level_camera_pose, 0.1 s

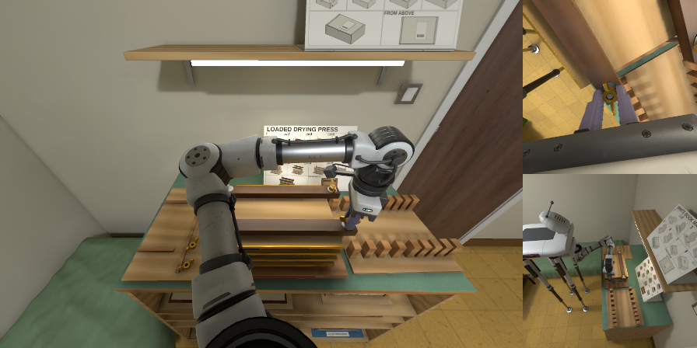R 236 402 301, -1 100 0, 30 0 95, 20. Base. Head 0 39. Camera 613, 0 63 78, 100 0 0
R559601325499600500530500595020 B500500500 E500500

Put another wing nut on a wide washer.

R559601325499600501570500572000
